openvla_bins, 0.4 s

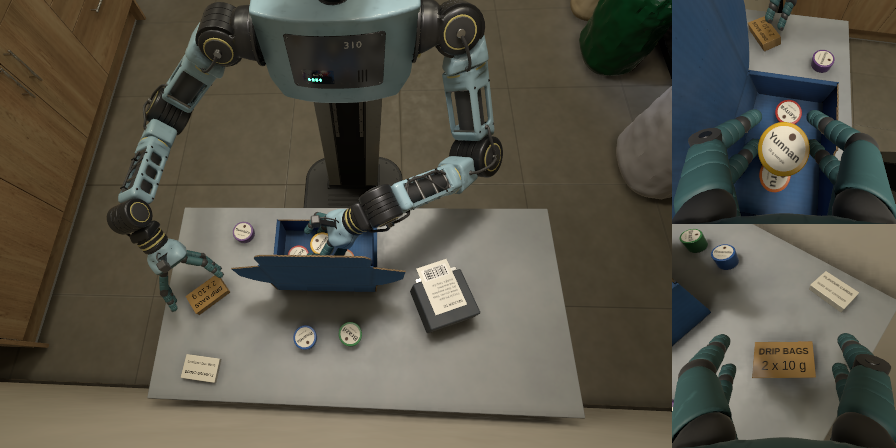R -340 150 922, 46 75 46, -79 59 -16, 112, tips 19 -64 131, 19 64 131, -19 64 131, -19 -64 131. L -45 46 887, -59 36 72, -11 -92 37, 46, tips 19 31 131, 19 -31 131, -19 -33 131, -19 33 131. Base. Camera 966, -7 -37 -93

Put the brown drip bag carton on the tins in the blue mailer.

128 128 128 128 128 128 254 128 128 128 128 128 128 128 128 128 128 128 128 127 128 128 128 128 128 105 128 128 128 128 128 128 128 130 127 128 127 127 128 128 128
